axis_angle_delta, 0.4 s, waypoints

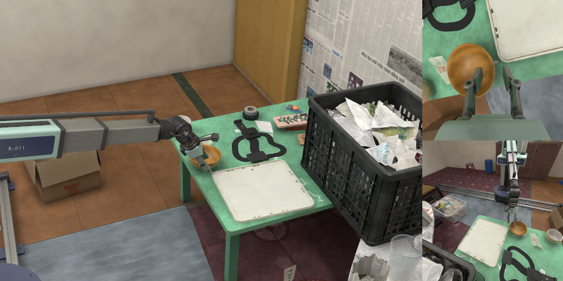R 868 216 61, 49 12 -86, -25 -93 -27, 42. Camera 270 -1263 1265, 32 76 -57, 93 -38 1

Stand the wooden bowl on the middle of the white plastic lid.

position: 0.3 0.1 -1.2; rotation: 0.03 0.77 -0.64 0.6
